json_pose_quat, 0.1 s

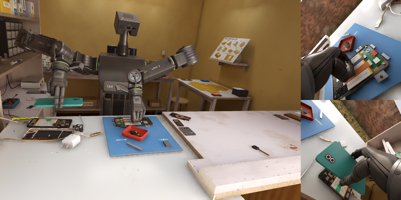R 518 -238 103, 2 -8 -100, 99 14 1, 72, tips 12 -2 105, 20 82 105, 6 83 106, -9 36 47, -19 35 43. L 492 53 11, 1 0 -100, -99 -14 0, 0, tips 14 -34 90, 16 -43 90, 6 -36 57, -8 -34 51, -17 -33 46. Base. Camera 1260 -37 375, -93 19 -31, 16 98 12
{"right": {"position": [0.518, -0.238, 0.103], "rotation": [0.035, 0.654, 0.755, -0.023], "gripper": 0.072, "thumb": [0.012, -0.002, 0.105], "index": [0.020, 0.082, 0.105], "middle": [0.006, 0.083, 0.106], "ring": [-0.009, 0.036, 0.047], "little": [-0.019, 0.035, 0.043]}, "left": {"position": [0.492, 0.053, 0.011], "rotation": [0.000, -0.755, 0.656, -0.003], "gripper": 0.000, "thumb": [0.014, -0.034, 0.090], "index": [0.016, -0.043, 0.090], "middle": [0.006, -0.036, 0.057], "ring": [-0.008, -0.034, 0.051], "little": [-0.017, -0.033, 0.046]}, "base": [0.000, 0.000, 0.000]}

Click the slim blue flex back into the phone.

{"right": {"position": [0.518, -0.239, 0.103], "gripper": 0.057, "thumb": [0.014, 0.033, 0.103], "index": [0.019, 0.064, 0.106], "middle": [0.005, 0.065, 0.104], "ring": [-0.009, 0.036, 0.046], "little": [-0.018, 0.035, 0.043]}, "left": {"position": [0.491, 0.054, 0.007], "rotation": [0.000, -0.754, 0.657, -0.001], "thumb": [0.015, -0.040, 0.087], "index": [0.017, -0.036, 0.088], "middle": [0.006, -0.036, 0.054], "ring": [-0.008, -0.034, 0.049], "little": [-0.017, -0.034, 0.044]}}
